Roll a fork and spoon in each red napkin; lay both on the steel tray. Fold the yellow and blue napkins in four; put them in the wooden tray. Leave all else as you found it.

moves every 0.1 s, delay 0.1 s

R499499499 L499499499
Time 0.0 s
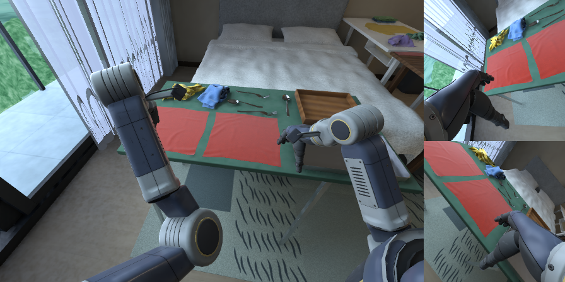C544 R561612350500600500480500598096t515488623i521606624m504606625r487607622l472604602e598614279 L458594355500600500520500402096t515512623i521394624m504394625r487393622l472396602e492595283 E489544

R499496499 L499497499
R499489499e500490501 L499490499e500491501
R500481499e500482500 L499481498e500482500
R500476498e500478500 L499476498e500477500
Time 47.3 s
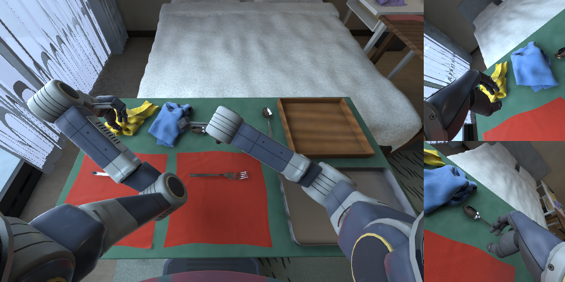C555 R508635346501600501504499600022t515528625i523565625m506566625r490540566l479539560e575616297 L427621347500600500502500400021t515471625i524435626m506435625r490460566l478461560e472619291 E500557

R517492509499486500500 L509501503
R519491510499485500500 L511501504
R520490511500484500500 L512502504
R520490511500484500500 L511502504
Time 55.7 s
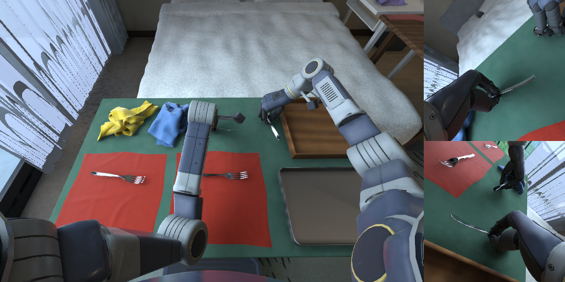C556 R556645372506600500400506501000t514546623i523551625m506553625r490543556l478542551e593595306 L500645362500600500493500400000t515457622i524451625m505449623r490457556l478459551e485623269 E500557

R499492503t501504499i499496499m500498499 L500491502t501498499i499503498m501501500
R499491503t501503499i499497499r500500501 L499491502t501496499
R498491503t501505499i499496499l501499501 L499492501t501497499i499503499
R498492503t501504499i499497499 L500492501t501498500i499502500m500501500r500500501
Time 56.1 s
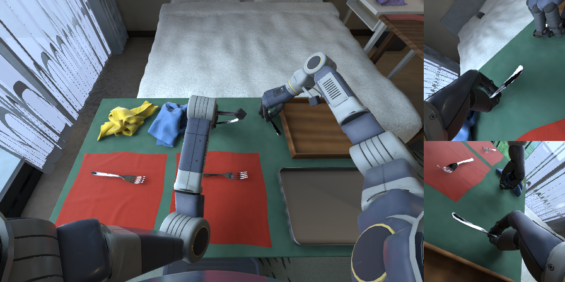C556 R555640372506600500400506501000t514544624i524551626m506553625r490543556l478542551e593594306 L500640361500600500493500400000t515458623i524450625m506448624r490457556l478459551e486622270 E500557

R499496504t501506498i499496498r500500501 Ll501500501
Rt502507497i499495498m500497498 L499500502r500501501
Rt502508497m500496498r499500500 Lt501496499
Rr499501499l500501499 Lr500500501
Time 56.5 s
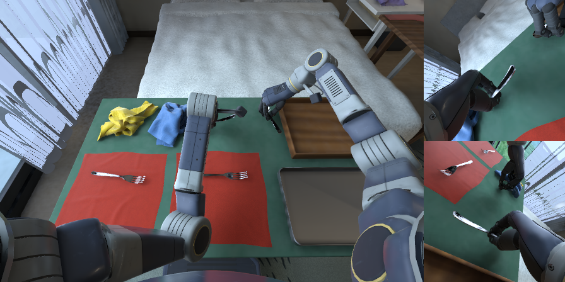C556 R555639372506600500400506501000t515545624i524551626m506553625r490542557l479541552e593593307 L500639361500600500493500400000t515458624i524450625m506448625r490458557l479459552e487621270 E500557

L500502502i499504499
R500503503 L500503502
R500505503 L500505502
R500508504 L500507502m500502500
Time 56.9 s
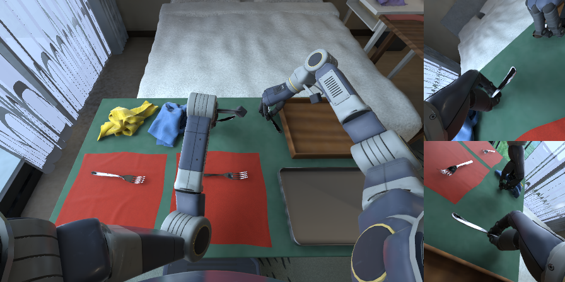C555 R555639372506600500400506501000t515545624i524551626m507553625r490543556l478542551e593594307 L500639361500600500493500400000t515458624i524451625m506448625r490457558l479459552e486622270 E500557

R500509504 L500509503
R501510505 L499511503m500502499
R501511505r500500499 L499512503i499504499
R500512505 L499511502t501495499
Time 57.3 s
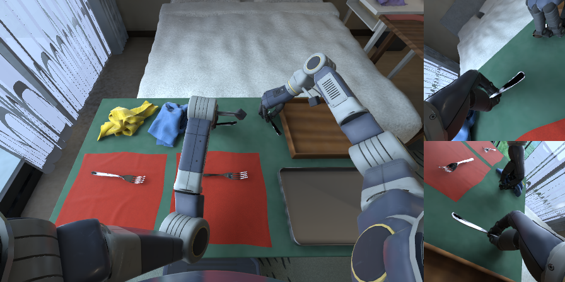C556 R556643372506600500400506501000t515545624i524551626m507553625r490543556l478542551e593595307 L500643362500600500493500400000t515459624i524451625m507449625r490457558l479459552e485623269 E500557

R500512504 L500511502
R501511504 L500511503
R501509504 L500510503i499503499m499502499
R500508505t501506498m499498499 L499508502
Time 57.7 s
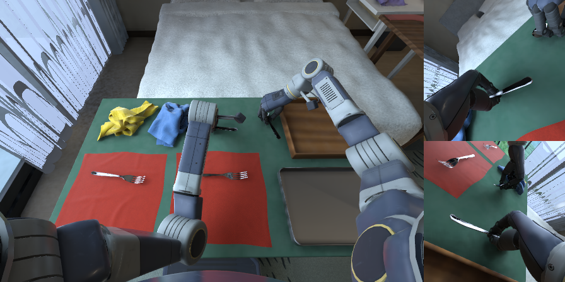C556 R556647372506600500400506501000t515545624i524551626m507553625r490543556l478542551e592596306 L500647362500600500493500400000t514459624i523452625m506449624r490457558l479459552e484623269 E500557

R500506505t501504499i499497499r500500501 L499506502
R500504504l500499501
Rm500498499
Rr500499501l501499501
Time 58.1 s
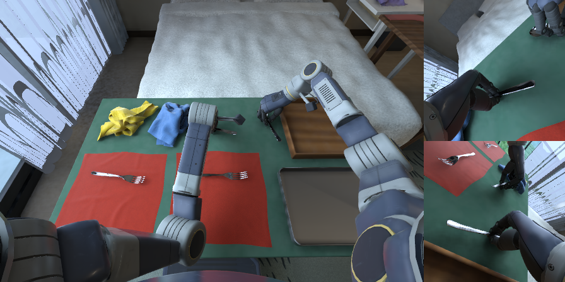C556 R556648372506600500400506501000t515544624i524551626m506553625r490543557l478541552e591596306 L500648362500600500493500400000t514459624i524451625m506449624r490457558l479459552e484624268 E500557

hold
Rt501504499i499497499 L500502502t501496499
Rt500501500i500499500m500499500r500501500l499500500 Lt500499500i500501500m500501500
Rt500499500i500501500m500501500r500501499 Lt500501500i500499500m500499500
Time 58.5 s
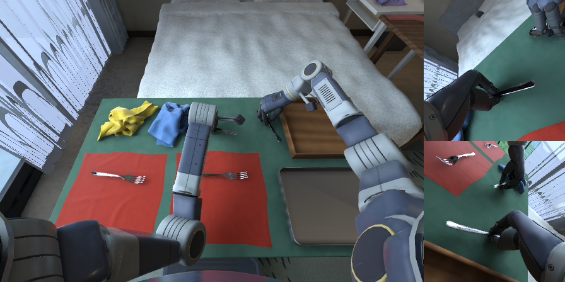C556 R556648372506600500400506501000t515544624i524552626m506553625r490542557l478541552e591596306 L500648362500600500493500400000t514459624i524451625m506449624r490457558l479459552e484624268 E500557

Rt500498500i500502500m500502500 Lt500502500i500497501m500497500
Rt500497500i500503500m500504500 Lt500503500i500496501m500496500
Rt500488500i501512500m500511500r500500503l501499502 Lt500504500i501494501m500495500
Rt500486500i500515500m500511500r500498506l502498503 Lt501512500i501485501m500488501r500502503l500501502
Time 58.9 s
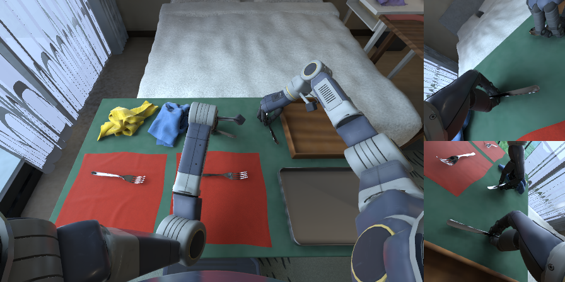C556 R556648372506600500400506501003t514539624i525556626m506559625r490543557l477541552e591596306 L500648362500600500493500400000t514463624i523450626m506445625r490457558l479459552e484624268 E500557

Rt501488500i499510499r500499504l501499505 Lt501512500i500484501r500502504l501503503
Rr500497504 Lt501508500i500486500m500492501r500501502l500502505
Rr500498503l500500503 Lt500502500i500494499r500500502
Rt500499500r500499503 Lr500500502l500500503
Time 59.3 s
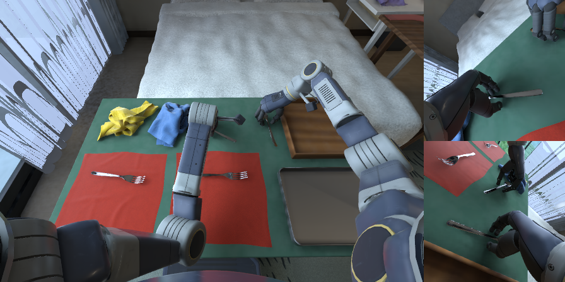C555 R556648373506600500400506501023t515528624i524566625m506566625r490540563l478539557e591596306 L500648362500600500493500400024t515473624i524433626m506434626r490459561l479461557e484624268 E500557

Rl500500502 Li500500499m501499500
Rr500501502l501500502 Lr500500502l500500502
Lr500500502
Lr500500502
Lr500500502
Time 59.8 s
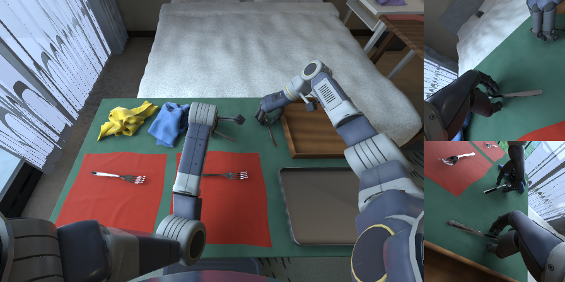C555 R556648373506600500400506501023t515528624i524566625m506566625r490540566l479539560e591596306 L500648362500600500493500400024t515473624i524434625m507433626r490459565l478461559e484624268 E500557

hold
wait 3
R500502504500499500500 L499502502500502500500
R500502504500498500500 L499502503500503500500e497504489
R500502505499497501500 L499501503500505500500
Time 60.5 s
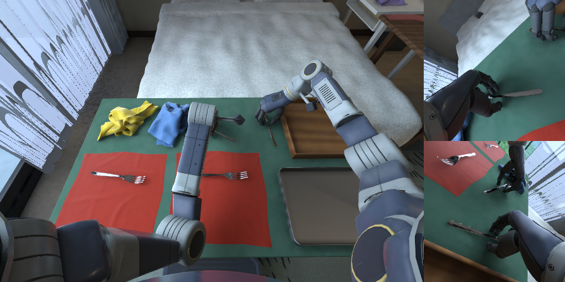C555 R556648373506600500400506500023t515528624i524566625m506566625r490540566l479539560e591596307 L500648362500600500491500400024t515473624i524434625m507433626r490459566l478461559e484624268 E500557

R499502505499496501500 L500501503500508500500
R499501505500496500500 L498501503500509500500
R499501505500496500500 L498501503499510499500
R499501505500495501500 L499500504499511499500
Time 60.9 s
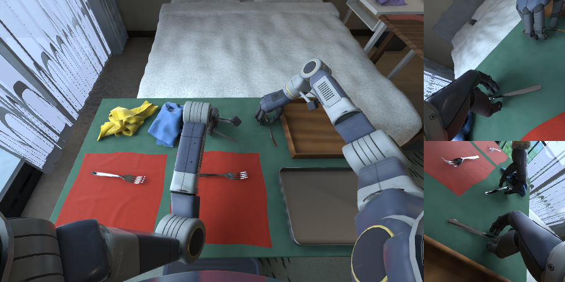C555 R556647373505600500400505494023t515528624i524566625m506566625r490540566l479539560e590595308 L500647362500600500478500402024t515473624i524434625m507433626r490459566l478461559e483624270 E500557

R499501505500495501500 L500500504500511500500
R500501505499496501500 L499501503500509500500
R500502505499496501500 L498502503500508500500
R499502505500497500500 L498502503500506500500
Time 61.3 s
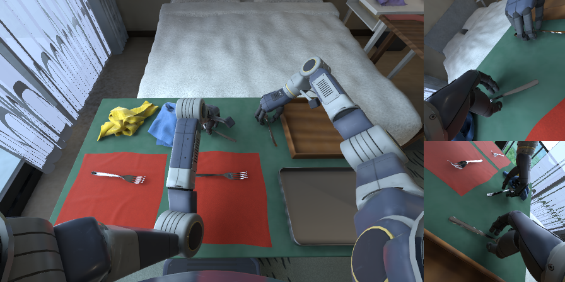C556 R555647373503600500401503487023t515528624i524566625m506566625r490540566l479539560e588593310 L500647363500600500464500407024t515473624i524434625m507433626r490459566l478461559e482624272 E500557

R499502505500498500500 L499502503500504500500
R500502505 L499501502500502500500
L500502502
hold
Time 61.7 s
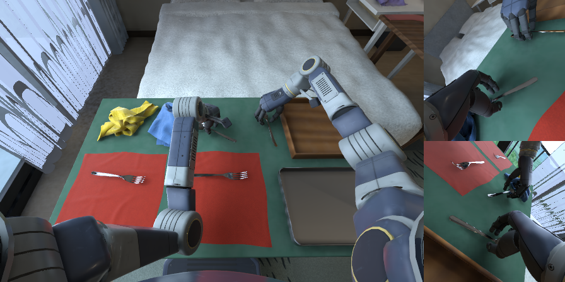C556 R555647373503600501401503486023t515528624i524566625m506566625r490540566l479539560e588593311 L500646363500600500460500408024t515473624i524434625m507433626r490459566l478461559e482624273 E500557

hold
Rt500504500i500497500m500497500 L499502502t500495500i500504500m500505500
Rt500505500i500496500m500496500 Li500505500m500506500
Rm500496500 Lt500495500i500505500m500506500
Rt500504500i500496500m500496500 Lt500495500i500506500m500506500
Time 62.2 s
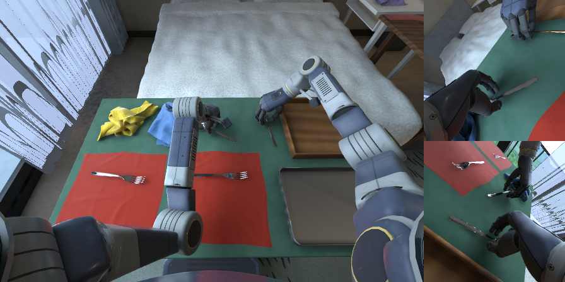C556 R555646373503600501401503486017t515531624i524563625m506563625r490540566l479539560e588593311 L500646363500600500460500408016t515469625i524437626m507438626r490459566l478461559e482624273 E500557

Rt500504500i500496500m500496500 Lt500495500i500505500m500506500
Rt500504500i500496500m500496500 Lt500495500i500506500m500506500
Rt500504500i500496500m500496500 Lt500495500i500506500m500506500
Rt500504500i500496500m500496500 Lt500499500i500506500m500502499
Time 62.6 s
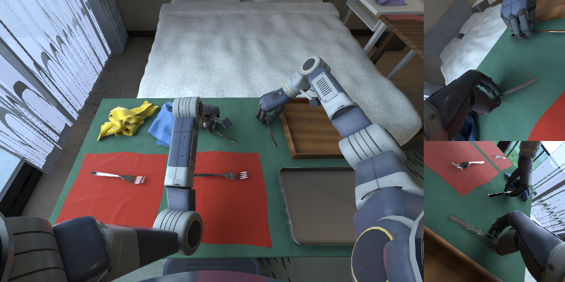C556 R555647373503600501401503486007t515536624i524559625m506558625r490540566l479539560e588593311 L500646363500600500460500408005t515464625i524444626m507445626r490459566l478461559e482624273 E500557

Rt500504500i500496500m500496500 Lt501496499i500501499m499503498
Rt500499500i500495500m500501500 Lt501491497i499502498m499504497r500500499l501500499
Rt500502500i500499500m500499500 Lt501486495i499503497m499505497r500500497l501500497
Rt500507498i499499499m500497499r500500499l500500499 Li499505498m500506497
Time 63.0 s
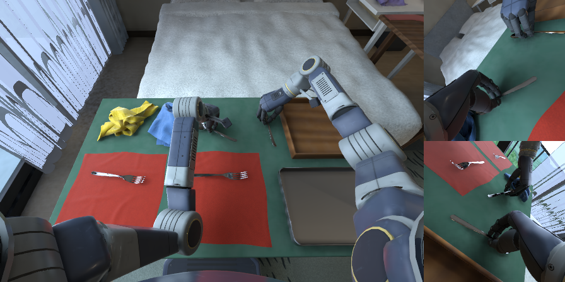C556 R555646373503600501401503486004t515536625i524555626m506557625r490540566l479539560e588593311 L500646363500600500460500408002t515463625i524445625m506446625r490459565l479461559e482624273 E500557

Rt501513496i499498498m500495498r500500497l500500497 Lr500500497l501500497
Rt501513495i499495498m500495497 Lt501489496i498506498r500500497l501499497
Rm500494497r500500497l501500497
Rt501511496i499494498r500500497l501501497 Lr500500497l500500498
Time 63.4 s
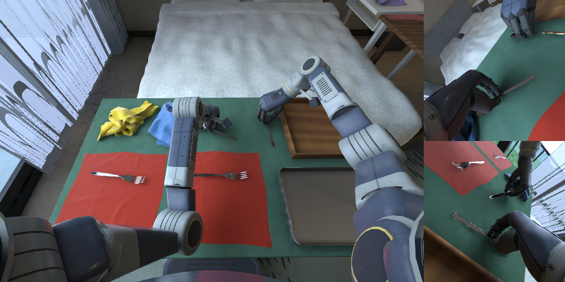C556 R555647373503600501401503486002t515539624i524556625m506556625r490540563l479539557e588593311 L500646363500600500460500408002t515462624i524445625m507446625r490459561l479460555e482624272 E500557

Rr500500497 Ll500500498
Rr500500497l500500498 Lr500499497l500500498
Rr500500497l500500498
hold
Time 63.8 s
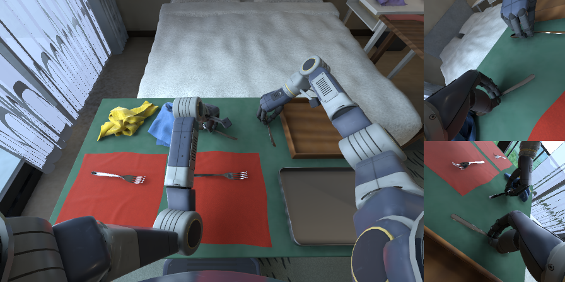C556 R555647373503600501401503486001t515539624i524555625m507556625r490540560l479540554e588593311 L500646363500600500460500408002t515462624i523445625m507446625r491459558l479460553e482624272 E500557

Rr500501498l500501498 Lr499499498l500499499
hold
hold
R500500505r499501499l500501499e515501488 L499500502t500489496r500499499l500499499
R500493505e515495488 L499493502e499495490
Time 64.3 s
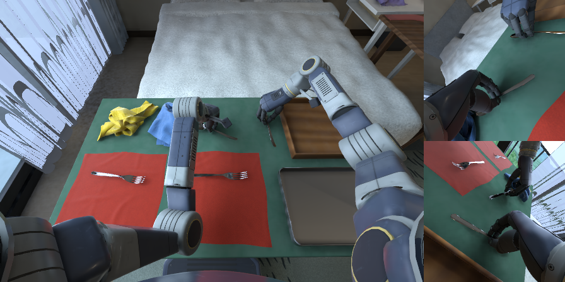C556 R555647373503600501401503486001t515539624i524555625m507556625r490541557l479541552e588592311 L500646363500600500460500408002t515462624i523445625m507446625r490458556l479459551e482623272 E500557

R500485504e515489488 L499485502e499487490
R500480504r500501499e514485487 L500479502e498483491
R500479505e514483488 L500479502e497483491
R500483505e513485488 L499483502e496485490
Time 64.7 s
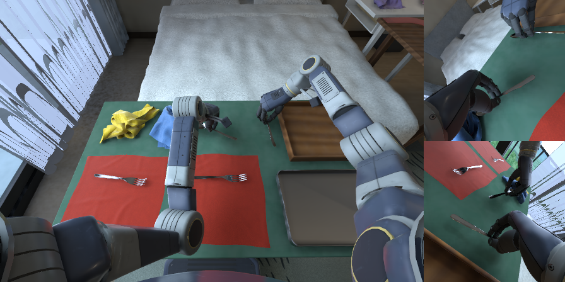C556 R555646373503600501401503486001t515539624i524555625m507556625r490542556l478542551e588591311 L500645363500600500460500408002t515462624i523445625m507446625r490457556l478458551e483622273 E500557

R500490505e513491487 L499490503e495490489
hold
hold
L500502502
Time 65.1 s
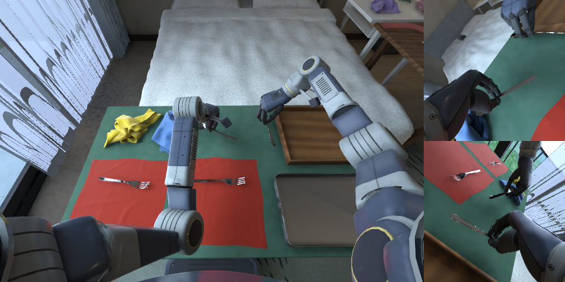C555 R555647373503600501401503486001t515539624i524555625m507556625r490542556l478542551e588593311 L500647363500600500460500408002t515462624i523445625m507446625r490457556l478458551e482623273 E500557

hold
hold
B498500500
B489501500
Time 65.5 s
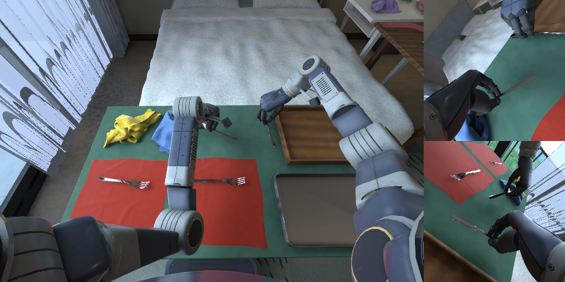C556 R555646373503600501401503486001t515539624i524555625m507556625r490542556l478542551e588592311 L500646363500600500460500408002t515462624i523445625m507446625r490457556l478458551e482623273 E500557

B476503501
B462505501
B451506501
B443507501
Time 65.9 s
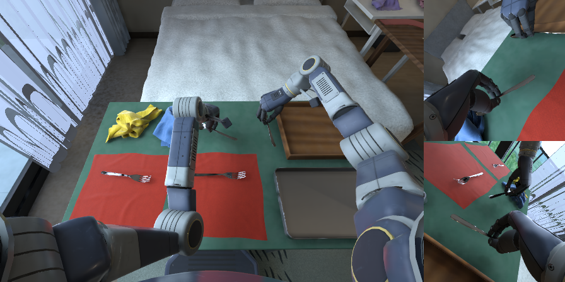C556 R555647372503600500401503486001t515539624i524555625m507556625r490542556l478542551e588593306 L500647362500600500460500408002t515462624i523445625m507446625r490457556l478458551e482623267 E500557

R500502503 B440508502
B441508502
B445507502
B453505501
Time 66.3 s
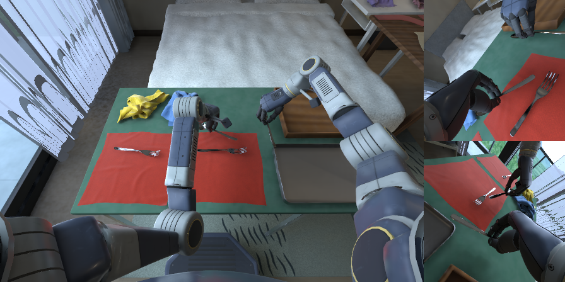C555 R555646373503600501401503486001t515539624i524555625m507556625r490542556l478542551e588593309 L500646364500600501460501408002t515462624i523445625m507446625r490457556l478458551e482623271 E500557

B464504501
R501504508 L500503504499500500500 B477503500
hold
Rt502510497m499493497
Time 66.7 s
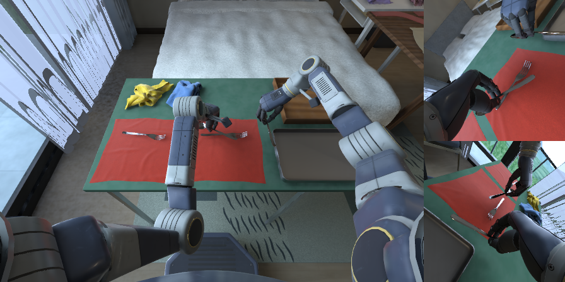C555 R555646375503600502401503485001t515539624i524555625m507556625r490542556l478542551e587592314 L500646364500600500460500408002t515462624i523445625m507446625r490457556l478458551e483623275 E500557

R504507508
R506506506498501500500
hold
R499500502t501512496m499496498
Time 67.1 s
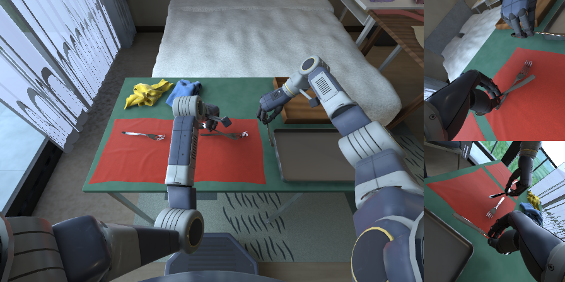C556 R556647373503600500401503486002t516538624i524555625m506555625r490542556l478542551e588592311 L500647363500600500460500408002t515462624i523445625m507446625r490457556l478458551e482623272 E500557

R498501503
hold
hold
hold
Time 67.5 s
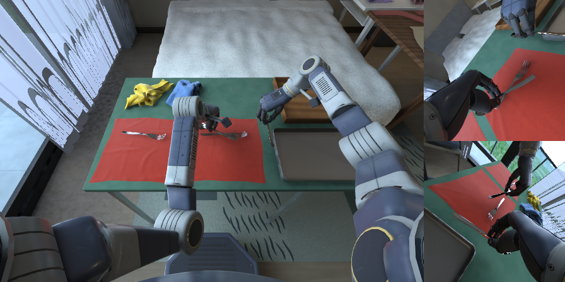C555 R555647373503600500401503486002t516538624i524555625m505555625r490542556l478542551e588592311 L500646363500600500460500408002t515462624i523445625m507446625r490457556l478458551e482623273 E500557

R499502504500502500500 L495501501
R497501503500505500500 L490500501500499500500
R495500502500508500500 L484501502500498500500i500505498
R494500502500511501500 L480501502500497500500
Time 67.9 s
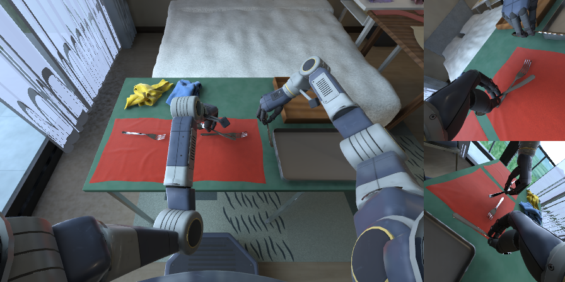C556 R554646373503600500400503491002t516538624i524555625m505555625r490542556l478542551e590594309 L497646363500600500461500408002t515462624i523445625m507446625r490457556l478458551e481624273 E500557

R492500501500513501500 L476501502500497500500
R491499500500515501500 L473500502500497500500
R491498500500516501500 L471501502499496500500
R491498500500516500500 L471501502499496500500
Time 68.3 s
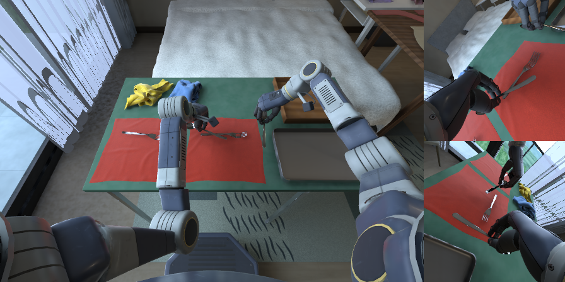C556 R551645371502600500401502512002t516538624i524555625m505555625r490542556l478542551e593600303 L487645363500600500465500406002t515462624i524446625m507446625r490457556l478458551e478625273 E500557

R490499500500515500500 L472501502500497500500
R489500499500515501500e513513475 L473501502500497500500
R488502499499515501500t500511496 L474502502500497500500
R487503499499515500500 L475502502500496500500e494506490
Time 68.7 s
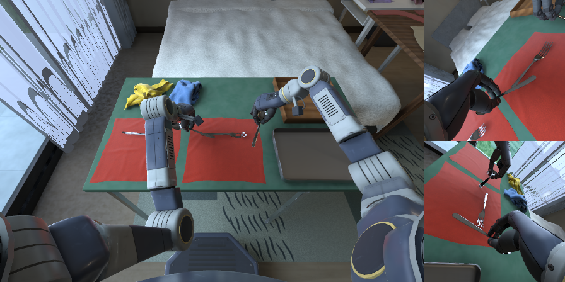C556 R547644370501600500406501534002t516538624i524555625m505555625r490542556l478542551e595604297 L475645362500600500470500405002t515462624i524446625m507446625r490457556l478458551e476626274 E500557

R486503499500516500500 L476503502e495505491
R486502499500516500500 L477502502500497500500
R486503498500515500500 L477502502500497500500
R485504498500515500500 L478503502499497500500
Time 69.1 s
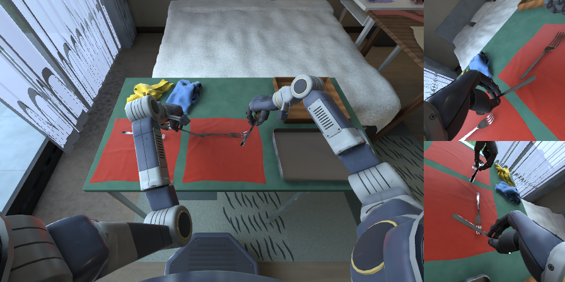C555 R541644368501600499417501555001t515539624i524555625m505555625r490542556l478542551e595608293 L465645362500600501474501403001t515462624i524446625m507446625r490457556l478458551e475626275 E500557

R485503499500516500500 L477503502499497501500
R485503499500516500500 L477503502500497500500t502488496i498504499
R485503499500516500500 L477503502500497500500
R486503498500515500500 L478503502500497500500
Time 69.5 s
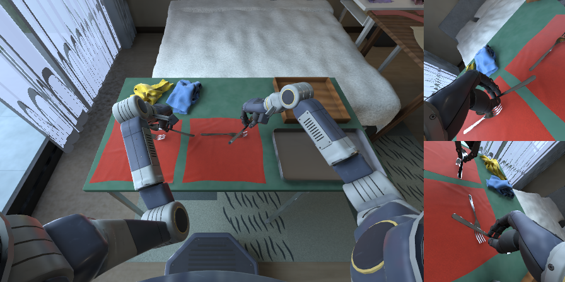C555 R535645367501600499432501573001t515539624i524555625m505555625r490542556l478542551e592613290 L455645362500600500478500402002t515462624i524445625m507446625r490457556l478458551e473626277 E500557

R485504498500515501500 L478503502500497500500
R485503498500516501500e495512488 L477503502500497500500
R485503498500516500500e494511490 L477503502500497500500
R486503499500515500500e491511490 L477503502499497500500
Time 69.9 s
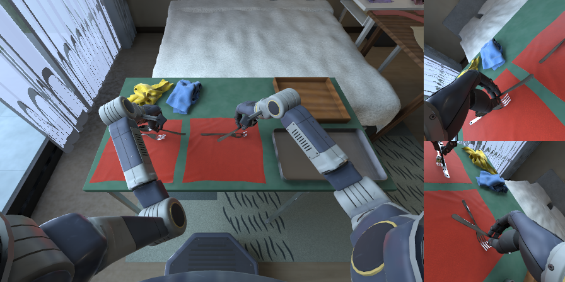C555 R529645365500600500451500587001t515539624i524555625m505555625r490542556l478542551e589616289 L446646362500600501483501402001t515462624i523445626m507446625r490457556l478458551e471626279 E500557

R485504498500515500500e489511491 L477503502499496500500
R485504498500516500500 L477504502500496500500
R485507498500516500500 L477506502500497500500
R486510499500515500500i498493498 L478509502500498500500
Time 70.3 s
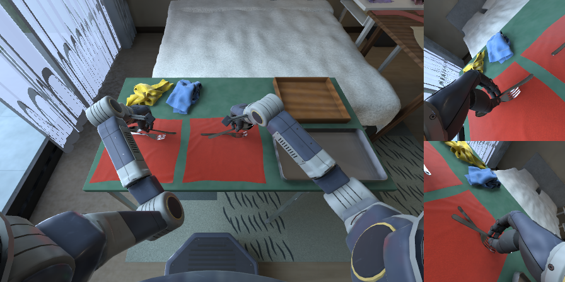C555 R523646363499600500473499596001t515539624i524555625m505555625r490542556l478542551e583619289 L436646362500600500488500401001t515462624i523445626m507446625r490457556l478458551e469625282 E500557

R487514499500513500500 L479513501500498500500e496504493
R488516499500511500500 L481516501t500489497i499506498
R490515499499508500500 L486515502500499500500
R493512500499505499500 L490512501500499500500
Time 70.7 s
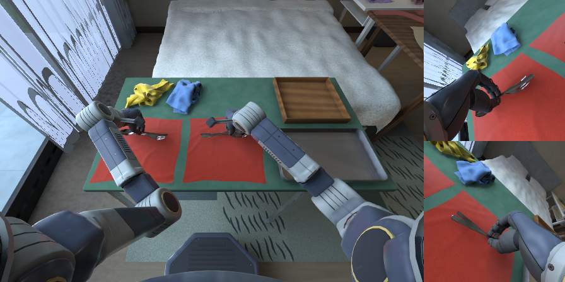C555 R517651362499600501492499600001t515538624i523555625m505555625r490542556l478542551e577621289 L428651361500600500490500401001t515462624i524445625m507446625r490457556l478458551e467625283 E500557

R496508501 L494507502
Lt501492497i499504499m499505499
R500503502500500500500
Lm499505498
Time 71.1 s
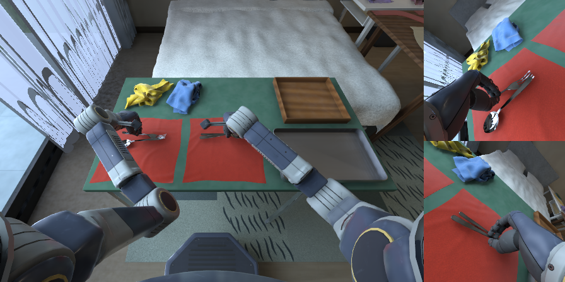C555 R516653361500600500495500600001t515538624i523555625m505555625r490542556l478542551e576621289 L426653361500600500490500400000t515457623i523448625m506449625r490457556l478458551e466625283 E500557

Lt501492497
R499502502
R500501502500500500500 L500501502500500500500
R500502502 Lt501493497
R500504502 Lt500499500i500501500m500501500
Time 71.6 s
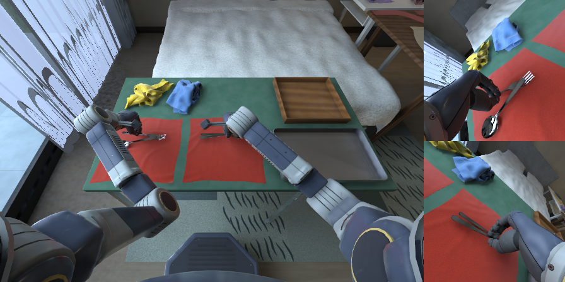C555 R516653361499600501495499600001t515538624i523555625m505555625r490542556l478542551e576622289 L426653361500600501490501400000t515457623i523449625m506450624r490457556l478458551e467625283 E500557

R499506503500501500500 Lr500500502l500501502
R499507503 L499503502r500501503l501501503
R499508502499501499500 Lr500501503
R499509502 Lr500501502l501500502
